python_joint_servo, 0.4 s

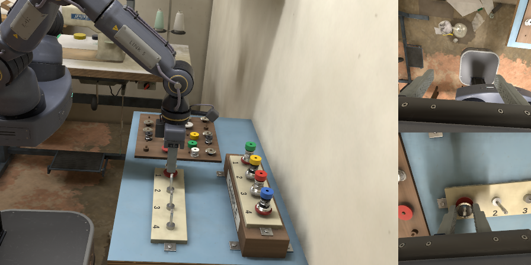R joints 19 36 0 87 -24 52 -4, 496 -383 900, 0 0 -100, -3 -100 0, 29. L joints -21 1 -4 105 -19 80 21, 355 206 1124, 0 0 -100, 0 -100 0, 110. Torso joints 531. Base. Camera 430 -1270 1451, 13 88 -46, 99 -9 11
right.servo_j([0.338, 0.633, -0.005, 1.518, -0.423, 0.910, -0.067])
right.gripper.move(0.029)
left.servo_j([-0.361, 0.019, -0.075, 1.834, -0.339, 1.402, 0.362])
left.gripper.move(0.110)
torso.move(0.531)
base.move(0.000, 0.000, 0.000)

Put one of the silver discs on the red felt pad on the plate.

right.servo_j([0.343, 0.654, -0.010, 1.522, -0.427, 0.884, -0.065])
right.gripper.move(0.021)
